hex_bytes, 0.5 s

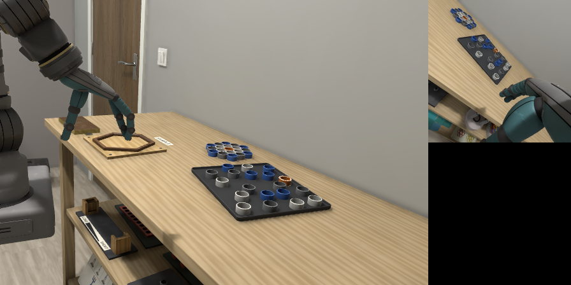R -183 175 580, 0 100 0, 90 0 44, 81, tips 13 -10 103, 18 89 104, 3 90 105. Base. Camera 374, 3 28 96, 100 -10 0

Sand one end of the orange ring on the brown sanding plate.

7DF80C80C804807800000800800800800800800800800800B193169DE
